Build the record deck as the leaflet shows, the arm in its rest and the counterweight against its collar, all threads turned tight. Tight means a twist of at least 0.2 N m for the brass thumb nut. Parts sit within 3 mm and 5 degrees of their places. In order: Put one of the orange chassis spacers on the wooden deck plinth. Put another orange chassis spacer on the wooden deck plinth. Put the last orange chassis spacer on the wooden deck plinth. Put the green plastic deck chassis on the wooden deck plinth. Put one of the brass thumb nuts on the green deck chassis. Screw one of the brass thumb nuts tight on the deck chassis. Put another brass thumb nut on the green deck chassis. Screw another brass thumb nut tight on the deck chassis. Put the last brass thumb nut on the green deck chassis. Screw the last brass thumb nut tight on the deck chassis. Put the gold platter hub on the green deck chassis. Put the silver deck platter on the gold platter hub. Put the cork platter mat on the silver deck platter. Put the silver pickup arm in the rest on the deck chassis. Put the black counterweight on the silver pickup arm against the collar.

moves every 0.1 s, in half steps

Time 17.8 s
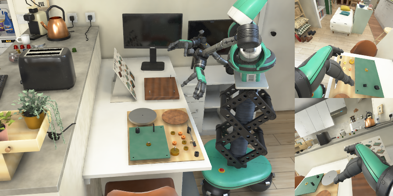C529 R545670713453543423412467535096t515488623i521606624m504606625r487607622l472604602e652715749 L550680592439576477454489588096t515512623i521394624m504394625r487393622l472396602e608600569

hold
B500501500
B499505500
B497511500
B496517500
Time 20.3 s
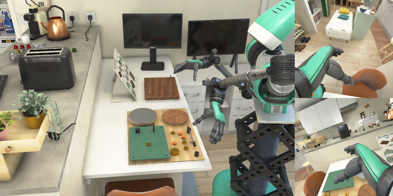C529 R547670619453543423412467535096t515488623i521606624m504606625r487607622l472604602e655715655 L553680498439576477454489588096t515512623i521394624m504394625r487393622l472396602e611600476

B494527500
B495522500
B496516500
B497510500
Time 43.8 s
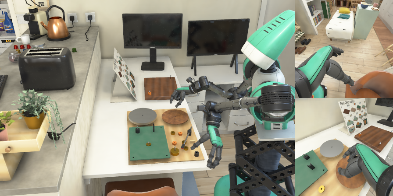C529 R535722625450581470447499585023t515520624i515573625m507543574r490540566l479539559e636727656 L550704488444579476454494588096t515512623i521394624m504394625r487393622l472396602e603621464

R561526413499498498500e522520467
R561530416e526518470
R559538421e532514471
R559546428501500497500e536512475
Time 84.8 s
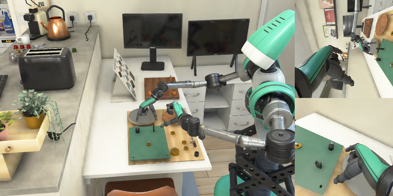C529 R491741617502595469400500494071t515488623i515605624m506543574r490540566l479539559e597699654 L515686542427548548472543414072t515512623i515395624m506457575r490460566l479461560e608660449

L459490479523476484500
L460492478523476484500
L462494476523474484500
L464498475522474482500
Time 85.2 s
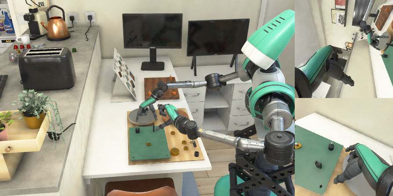C529 R491741617502595469400500494071t515488623i515605624m506543574r490540566l479539559e597699654 L506685537425550543494559420072t515512623i515395624m506457575r490460566l479461560e607662449

L465502477522476479500
L465504474522478479500
L465506474522478479500
L468510475521478480500
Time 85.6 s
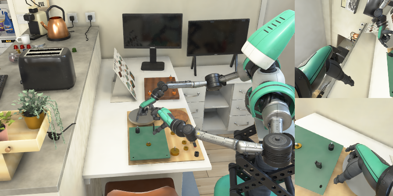C529 R491741617502595469400500495071t515488623i515605624m506543574r490540566l479539559e597699654 L499687531426556539517571431072t515512623i515395624m506457575r490460566l479461560e606665450

L470514474520478478500
L473516475520478476500
L474520476520480476500
L475524475520480476500
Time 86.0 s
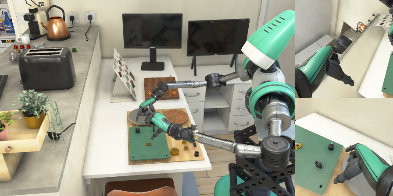C529 R491741617502595469400500495071t515488623i515605624m506543574r490540566l479539559e597699654 L493691526431563537539575446072t515512623i515395624m506457575r490460566l479461560e606668450

L478528476520480476500
L480532479522482475500
L482534483521482473500e498546508
L486536485521484473500e497548511
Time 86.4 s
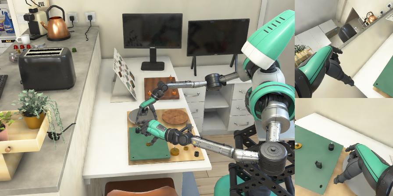C529 R491741617502595469400500494071t515488623i515605624m506543574r490540566l479539559e597699654 L490698522440570538560572465072t515512623i515395624m506457575r490460566l479461560e605676451

L490544487520484471500e500546512
L490544487518486472500e498540513
L493548493520486471500e496536512
L495550496520488471500e496532512
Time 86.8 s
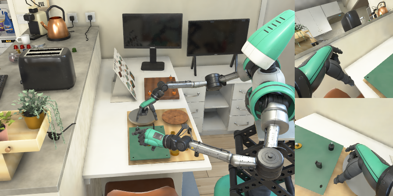C529 R492741617502595469400500494071t515488623i515605624m506543574r490540566l479539559e597699654 L488709520451576544577561482072t515512623i515395624m506457575r490460566l479461560e605684454

L499552498520488471500e496530512
L501552502519490470500e496526512
L505556504519492470500
L506554506519492470500
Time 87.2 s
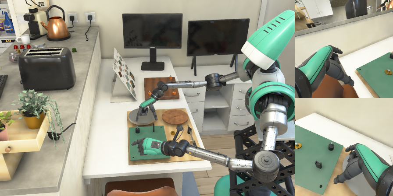C529 R491741617502595469400500494071t515488623i515605624m506543574r490540566l479539559e597699654 L489721520465578552590543495072t515512623i515395624m506457575r490460566l479461560e603690456

L509558511521492469500
L511556514521494469500
L513556518521496469500
L514556519521496469500
